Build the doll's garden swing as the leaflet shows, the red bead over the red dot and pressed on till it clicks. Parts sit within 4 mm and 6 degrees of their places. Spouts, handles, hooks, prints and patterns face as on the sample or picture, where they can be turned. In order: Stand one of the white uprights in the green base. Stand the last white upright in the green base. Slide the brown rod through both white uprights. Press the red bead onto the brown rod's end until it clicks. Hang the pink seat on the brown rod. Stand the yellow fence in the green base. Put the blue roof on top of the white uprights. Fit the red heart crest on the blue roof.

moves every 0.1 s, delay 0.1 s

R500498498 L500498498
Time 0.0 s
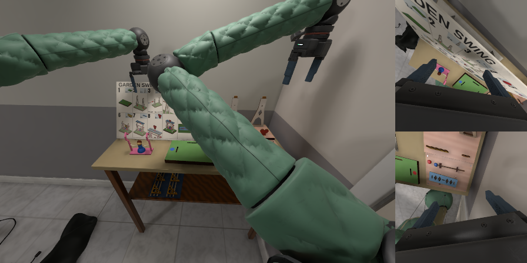C533 R591528376500600500593500538110e477517355 L435550423500600500593500538110e373511313 E478533

hold
R500495499e498503501 L500495499e505503505
R499492499e497500501 L499492499e504499505
R500488498e497496501 L500488498e504495505
R500485498e498493501 L500486498e504493505
R500481499e498490501 L500482498e505490506
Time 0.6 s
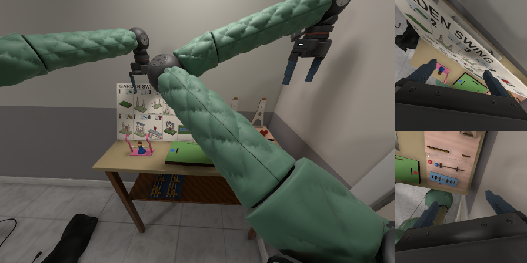C533 R591528376500600500593500538110e477516355 L435550423500600500593500538110e373510313 E478533

R500479499e498487501 L500478499e505486506
R500476498e498484501 L500476499e505483505
R500473498e498482500 L500473499e505482505
R499470498e499482500 L499471498e506482505
R499474499e498485501 L499474498e506484505
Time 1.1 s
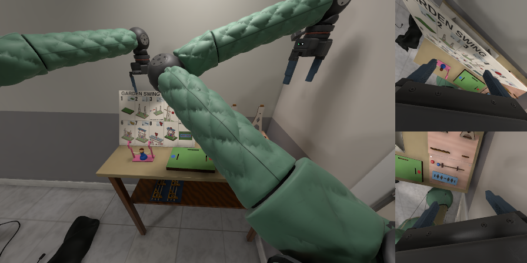C533 R591527376500600500593500538110e477515355 L435549423500600500593500538110e373510313 E478533

R500478499e498487501 L500478498e505486506
R500479499e498486501 L500479499e505486506
R500478498e498486501 L500478499e505486506
R500476498e498485501 L499476499e505484506
R500476498e498485501 L500476498e505484506
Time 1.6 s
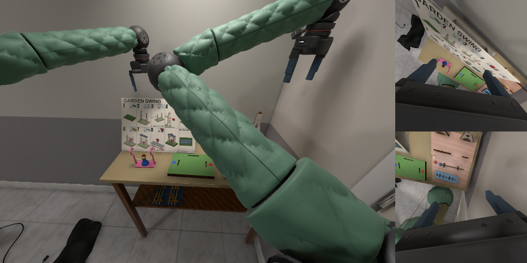C533 R591527376500600500593500538110e477515355 L435548423500600500593500538110e373509313 E478533

R500476498e498485501 L500476498e505484506
R500476498e498484501 L500476498e505484506
R500475499e498484501 L499475498e505483506
R500476499e497485501 L499476498e505483506
R499476498e497484501 L500476498e505483506
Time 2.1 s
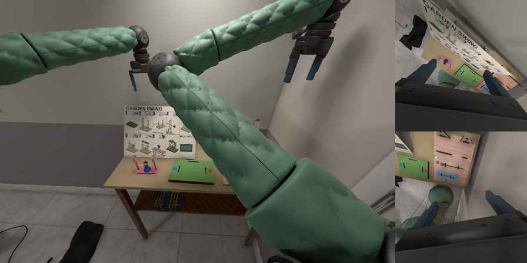C533 R591526376500600500593500538110e477515355 L435548423500600500593500538110e373509313 E478533

R499475498e497484500 L500476498e506483506
R500475498e498484500 L500475499e506484506
R500477498e498486501 L500477499e506485506
R500478498e498486501 L500478498e505485506
R500478499e497486501 L499478498e505484506
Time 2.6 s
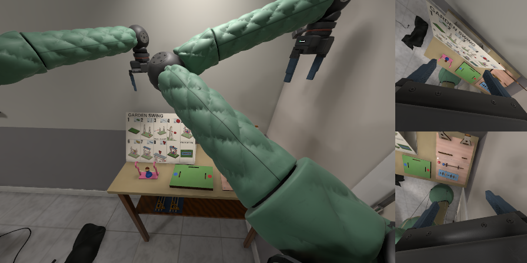C533 R591526376500600500593500538110e477515355 L435548423500600500593500538110e373509313 E478533

R500476499e498485501 L499476498e506484506
R500476498e498486501 L500476498e506485506
R500477498e498486501 L500477498e506486507
R500479498e497487501 L500479498e506486507
R499478498e497487501 L500479499e506486507
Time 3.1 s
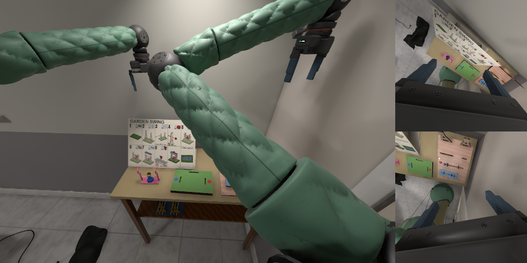C533 R591526376500600500593500538110e477515355 L435548422500600500593500538110e373509312 E478533

R499476498e497486501 L500477499e506484506
R500476498e498485501 L500476498e506484506
R500477498e498486501 L500477498e506485506
R500477498e498486501 L500477498e506486506
R500477499e497486501 L499477498e506485506
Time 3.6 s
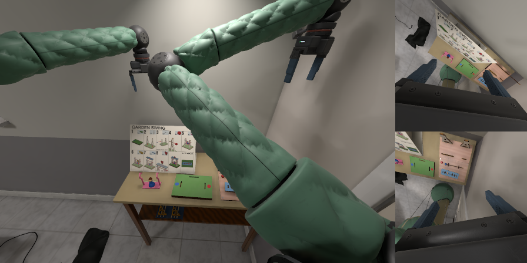C533 R591527376500600500593500538110e477515355 L435548422500600500593500538110e373509312 E478533

R500478498e497487501 L499478498e506486506
R500478498e497487501 L500479498e506486507
R500476498e497485501 L500476498e507484507
R500476498e497485501 L500476498e506484507
R500475498e497485501 L500475498e506484507
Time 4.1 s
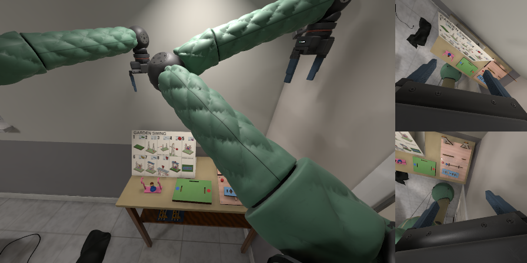C533 R591527376500600500593500538110e477515354 L435548422500600500593500538110e373509312 E478533

R499475498e497485501 L500475498e507483507
R499475498e497484501 L499475498e507483507
R500477498e497486501 L499477498e506484507
R500480498e497487501 L500481498e506486507
R500484498e496490501 L500484498e506488507
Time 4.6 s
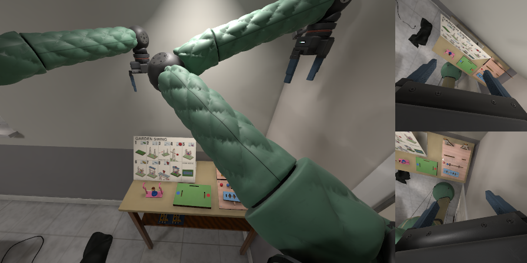C533 R591527376500600500593500538110e477516354 L435549422500600500593500538110e373510312 E478533

R500487498e497494501 L500487498e506493507
R500490498e497500501 L499490498e506498507
R499493498 L500494499
hold
hold
